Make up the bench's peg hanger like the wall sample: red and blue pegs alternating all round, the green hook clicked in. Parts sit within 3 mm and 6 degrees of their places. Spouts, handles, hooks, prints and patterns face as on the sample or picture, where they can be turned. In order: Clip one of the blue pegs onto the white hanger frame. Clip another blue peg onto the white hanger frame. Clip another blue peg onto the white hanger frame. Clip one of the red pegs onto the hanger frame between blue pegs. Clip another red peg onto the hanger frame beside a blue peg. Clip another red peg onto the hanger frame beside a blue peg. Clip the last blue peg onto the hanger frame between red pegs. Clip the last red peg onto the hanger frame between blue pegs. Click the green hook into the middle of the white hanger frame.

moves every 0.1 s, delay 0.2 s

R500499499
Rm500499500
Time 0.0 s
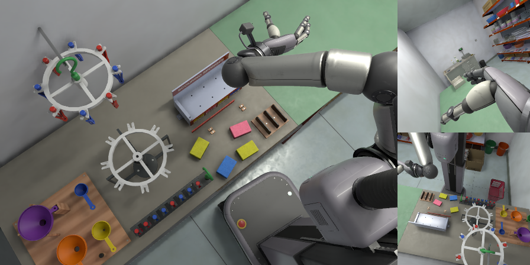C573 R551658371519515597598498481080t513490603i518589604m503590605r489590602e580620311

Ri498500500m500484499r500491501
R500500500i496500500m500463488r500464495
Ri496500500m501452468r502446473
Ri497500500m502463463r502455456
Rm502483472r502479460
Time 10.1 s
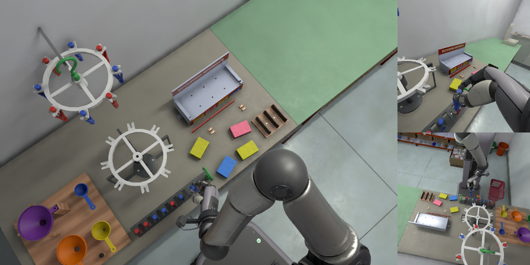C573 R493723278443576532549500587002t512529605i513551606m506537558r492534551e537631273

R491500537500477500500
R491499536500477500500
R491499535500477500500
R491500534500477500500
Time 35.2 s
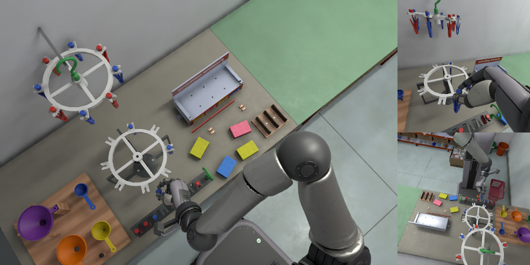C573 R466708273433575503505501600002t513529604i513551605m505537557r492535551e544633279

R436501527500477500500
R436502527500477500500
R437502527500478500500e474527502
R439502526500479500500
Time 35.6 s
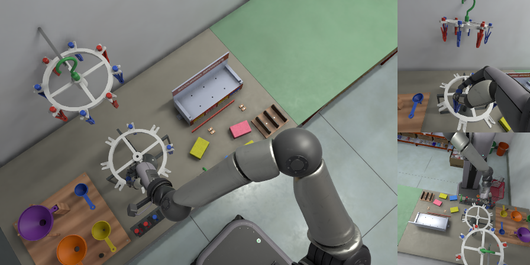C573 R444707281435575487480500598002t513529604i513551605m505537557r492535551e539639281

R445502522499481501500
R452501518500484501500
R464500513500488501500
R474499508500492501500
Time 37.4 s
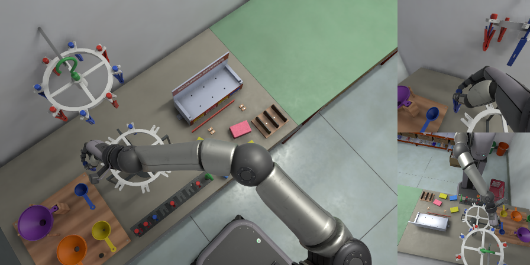C573 R416717292443574465447499585002t513529604i513551605m505537557r492535551e524658279

R502531499
R506521501
R511512503
R515506503
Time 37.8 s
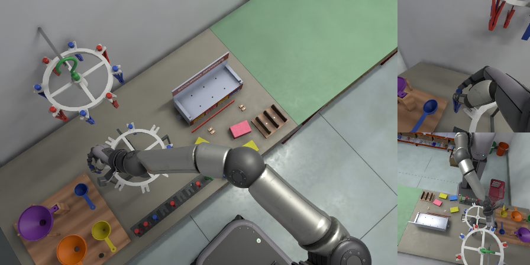C573 R417729292443574465446499584002t513529604i513551605m505537557r492535551e522665279

R517502503
R516500503
R514500503
R511499502
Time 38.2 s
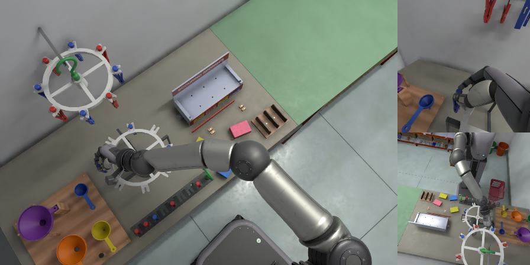C573 R422731293443574465446499584002t513529604i513551605m505537557r492535551e527666284

R507500501
R504501500
R502503499
R501504499
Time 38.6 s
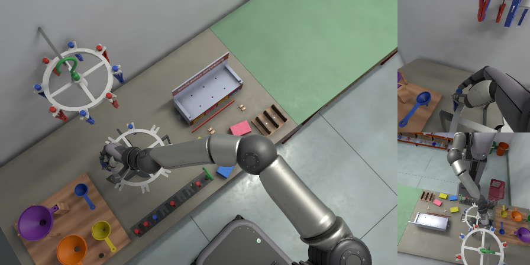C573 R425731294443574465446499584002t513529604i513551605m505537557r492535551e529666287

hold
R500500499t500505499i501493498
hold
hold
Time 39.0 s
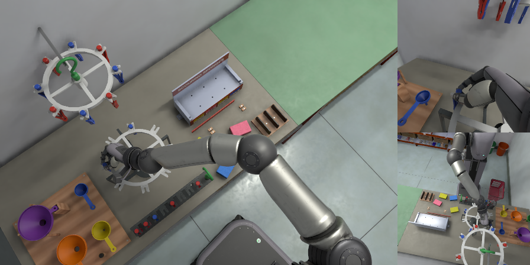C573 R425732294443574465446499584002t513529604i513551605m505537557r492535551e530667287

hold
hold
R500499498
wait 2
Rt500503499i500497499
Rt501500500i500499500
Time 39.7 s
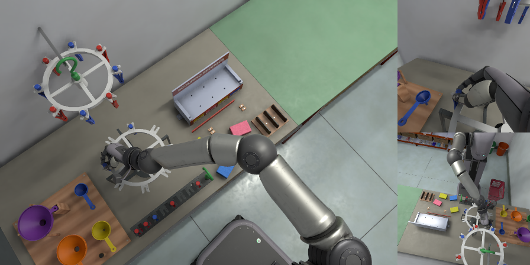C573 R425732294443574465446499584003t513528605i513550605m505537557r492535551e530667287

Rt500498500i500502500
Rt500497500i500503500
Rt500496500i500504500
Rt500495500i500505500m500500501r500500501
Rm500500502r500499503
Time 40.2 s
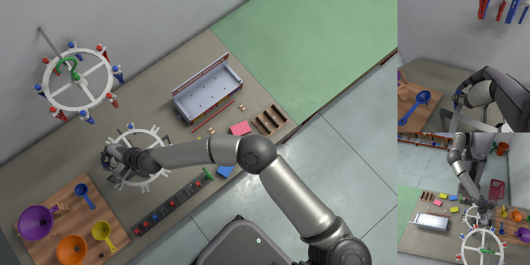C573 R425732294443574465446499584007t513526605i513552605m505537557r492535551e530667287

hold
Rm500500502r500499503
Rm500500502r500500502
R501495498
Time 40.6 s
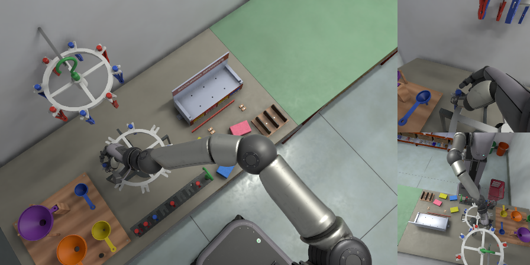C573 R425732294443574465446499584013t513521605i513557605m505537559r492534554e530667287

R501487498m500500502
R502481494500501500500
R505480488500503500500
R512485476500506499500m500500501
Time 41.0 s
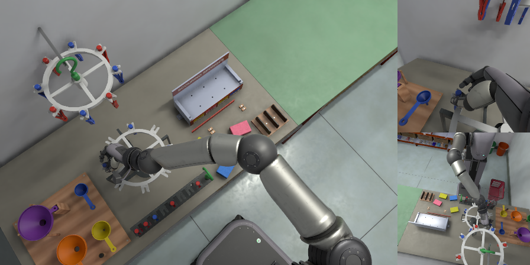C573 R425730294443574465446499584013t513521605i513557605m505537561r492534555e530664287

R519490462500511499500
R525495450500515500500
R529498441500517500500
R531504438500518501500
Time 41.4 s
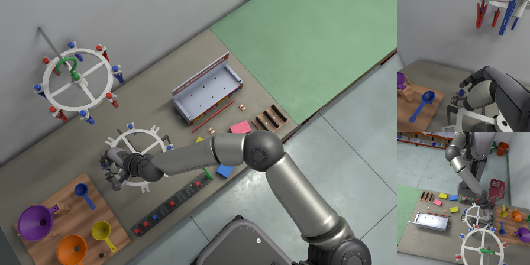C573 R429725286441575469453500588013t513521605i513557605m505537562r492534555e533661288

R531513437501519500500
R530523439500519500500e473516483
R529530441500519500500
R527531446500518500500
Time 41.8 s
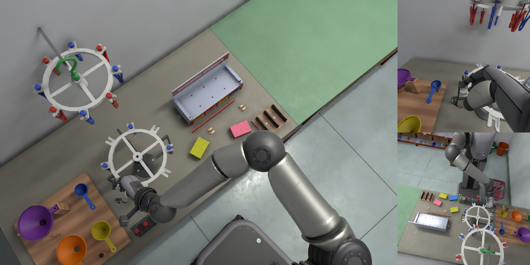C573 R439728266436574482473499596013t513521605i513557605m505537562r492534555e529661285

R524529452500516500500
R518526462500513500500
R511524473500509500500
R504522484
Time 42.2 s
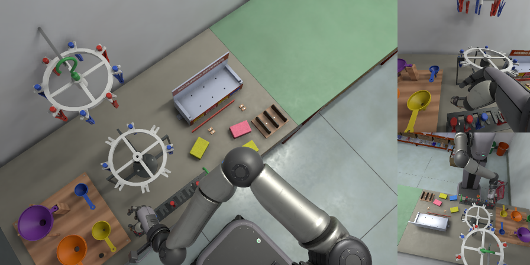C573 R448738249433574495493500600013t513521605i513557605m505537562r492534555e519670276

R500519492500503499500
R498516497
R499514499
R499510500
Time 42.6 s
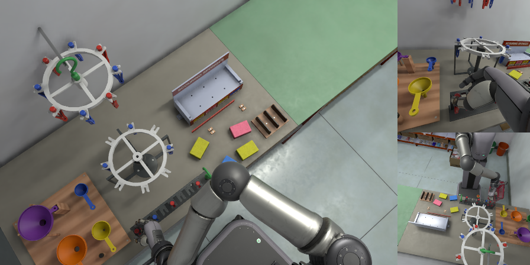C573 R450745244433574500499500600013t513521605i513557605m505537562r492534555e515676272

hold
R500502500
hold
hold
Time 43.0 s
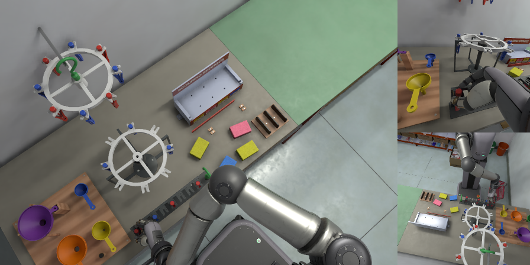C573 R449748244433575500500500600013t513521605i513557605m505537562r492534555e514677271

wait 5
R500499501
R500499502500500501500
hold
R500499501
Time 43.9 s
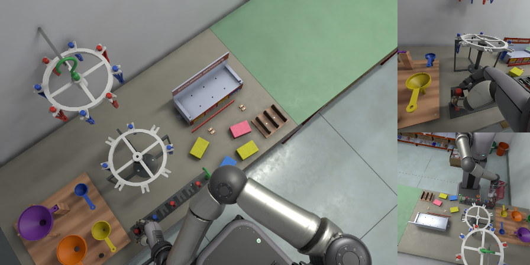C573 R449748244433575500500500600013t513521605i513557605m505537562r492534555e515677272

hold
hold
Rt500507500i500495500
hold
Rt500507500i500495500
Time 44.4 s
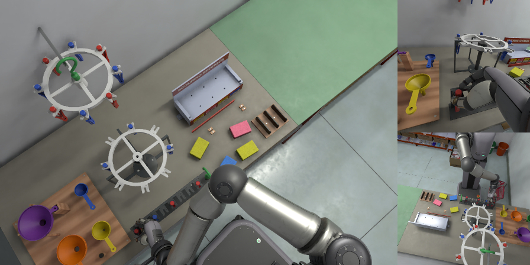C573 R449748245433574500499500600012t513522605i513556605m505537562r492534555e515677272

Rt500502499i500494500
Rt500506498i500497499
Ri500497499m500500498r500500498
Rm500500497
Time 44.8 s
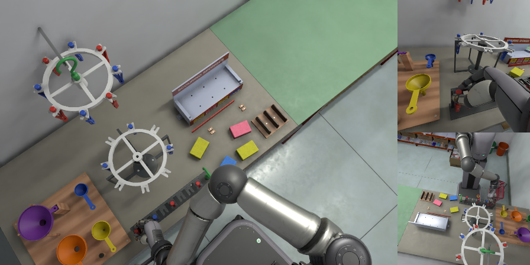C573 R449748245433574500500500600005t513526605i513550606m505537562r492534555e515677272

Rr500500497
Rm500500497
hold
Rr500501499
hold
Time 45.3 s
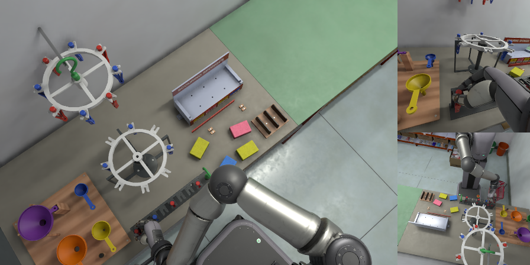C573 R449748244433574500500500600004t513527605i513550605m505537558r492534552e515677272

Rr500501499
R501497500
R502494499m500500499
R506493493t499506499i500497499
R510494486t500504499
R513494481i501496499
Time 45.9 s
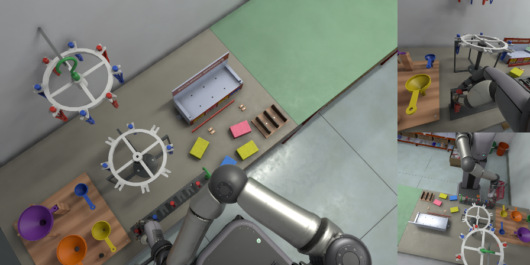C573 R449747245433574500500500600003t513528604i513551605m505537557r492535551e515676272

R513490481501502500500
R510479486501505500500
R505466491500509500500
R502453495500513500500
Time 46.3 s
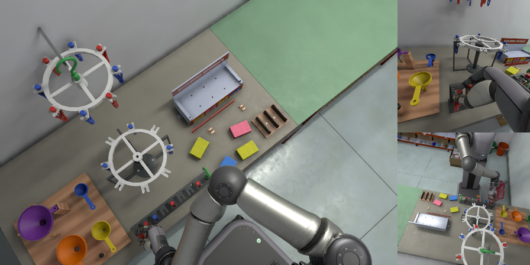C573 R454745239433574501501500600003t513528604i513551605m505537557r492535551e514675270

R501445498500516500500
R501446506500517500500e501471496
R502452516500516500500e504463496
R504459531500517500500e511454500
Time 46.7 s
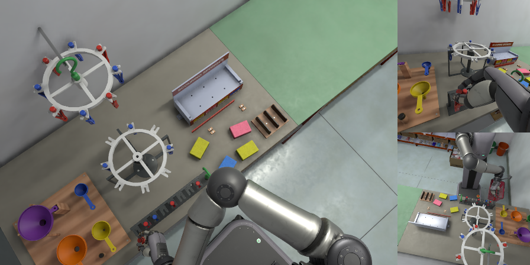C573 R454730238434574511515500599003t513528604i514551605m505537557r492535551e513668269

R506463543500517500500e517449502
R508466553500519500500e521453505
R508468558500519500500e523459507
R509473561500520500500e523469509
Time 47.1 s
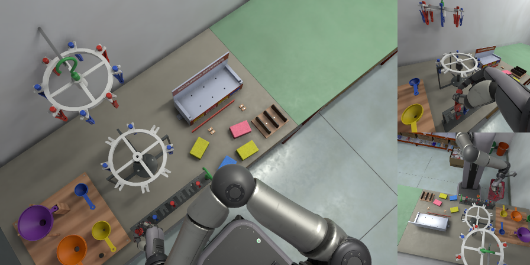C573 R456716249437574523534500594003t513528604i514551605m505537557r492535551e518653269

R509480564500520500500
R509488566500520500500t502504499
R509495567501520500500
R509499568501520500500
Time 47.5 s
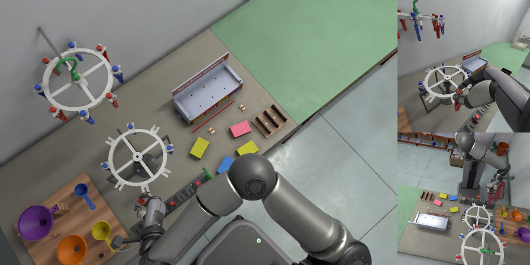C573 R458708270444574536554500584003t513528604i514551605m505537557r492535551e525645273

R509500568501520500500
R509499568500520500500
R509500567500520501500
R509500567500519500500
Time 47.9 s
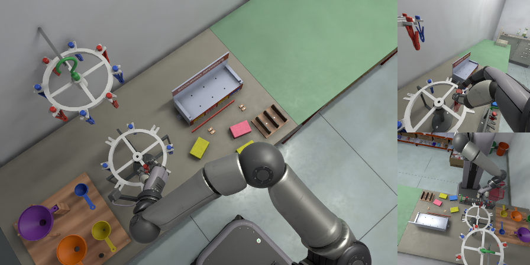C573 R461707293454574549572500569003t514528604i514551605m505537557r492535551e529648279

R508500565501519500500
R507499558501517500500
R506499550501514500500
R505499537501510501500
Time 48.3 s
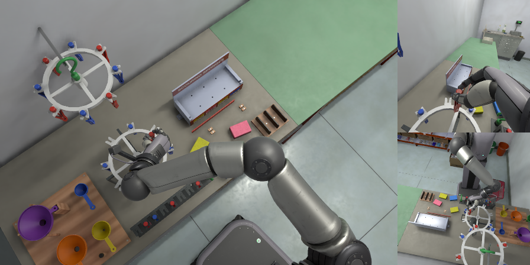C573 R464707316466574558586500551003t514528604i514551605m505537557r492535551e528653281

R504499525501507500500
R503499513
R501499505500502500500
hold
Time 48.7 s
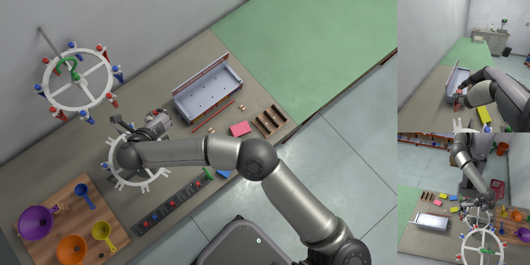C573 R466707329473574562591500541003t514528604i514551605m505537557r492535551e527657281

hold
hold
hold
hold
hold
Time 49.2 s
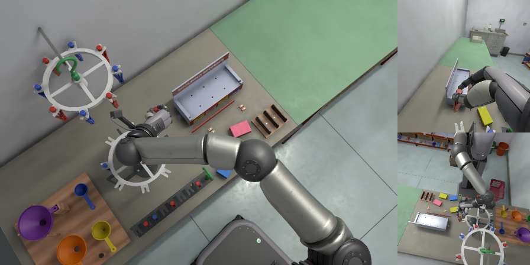C573 R466707330473574562592500540003t514528604i514551605m505537557r492535551e526657281

R500498498
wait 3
R500506499500502499500
R500514500500503498500
R500528500499504497500
R500538500499504497500
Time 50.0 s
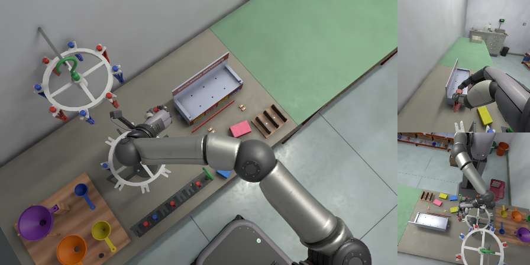C573 R466709330475574562592499538003t514528604i514551605m505537557r492535551e525659281

R500545499
R500545499
R500537497
R499526496
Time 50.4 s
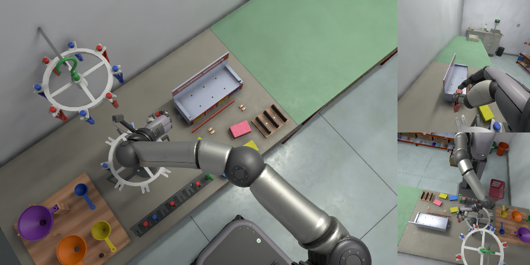C573 R466723330479576562594497535003t514528604i514551605m505537557r492535551e521668279

R497515492
R494508488
R492504485
R492502484
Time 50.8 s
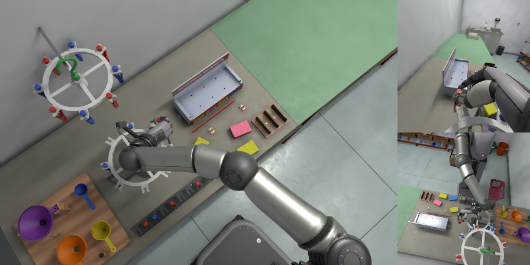C573 R465730328479575562594497535003t514528604i514551605m505537557r492535551e519673278

R493500486
R494500487t499504499
R496500491
R497501494
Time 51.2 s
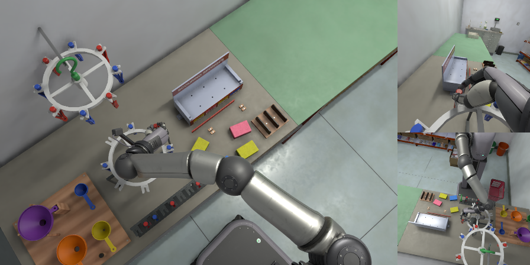C573 R462731324479575562594497535003t514528604i514551605m505537557r492535551e517673275

R499502497
R500503498
R500503499
hold
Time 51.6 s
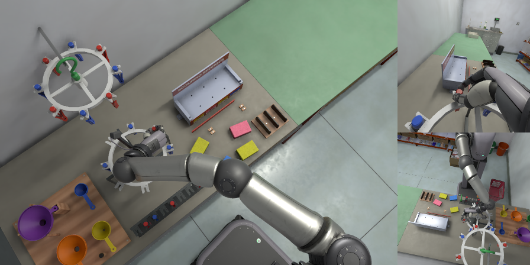C573 R461731322479576562594497535003t513528604i514551605m505537557r492535551e517674274

Rt501504499
hold
hold
hold
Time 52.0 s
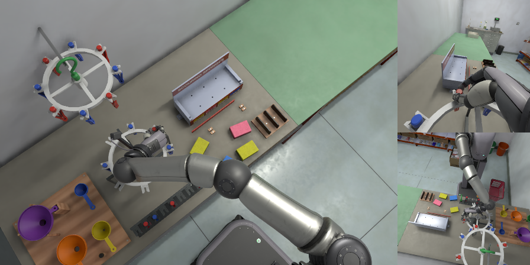C573 R461732322479575562594497535003t513528604i514551605m505537557r492535551e516675274

Rt501502500i500497499
Rt500501500i500499500
Rt500499500i500501500
Rt500498500i500502500
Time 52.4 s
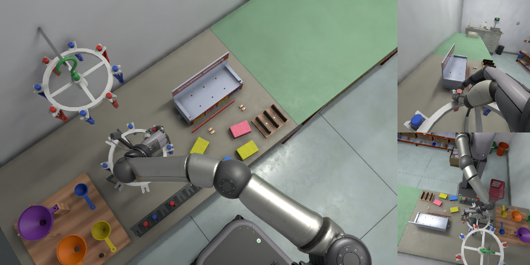C573 R461732322479575562594497535003t514528605i513551605m505537557r492535551e516675274

Rt500497500i500503500
Rt500496500i500505500
Rt500496500m500500502r500499502
Rt499497500i499503500m500499503r500499503
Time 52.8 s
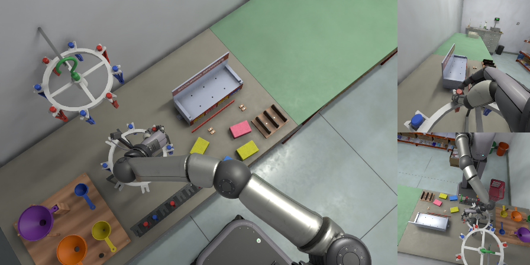C573 R461732322479575562594497535008t513525605i513554605m505537557r492535551e516675274

Rm500499504r500499504
Rt499498500
R501497499m500500502
R501490499t499498500m500500502
R502483498
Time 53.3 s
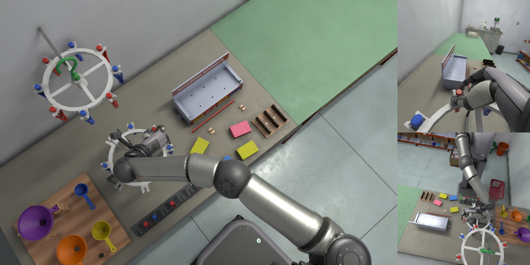C573 R461732322479575562594497535011t513523605i513557605m505536561r492534555e517675274

R506480493
R511482485
R521487473500501500500
R530492461499502500500
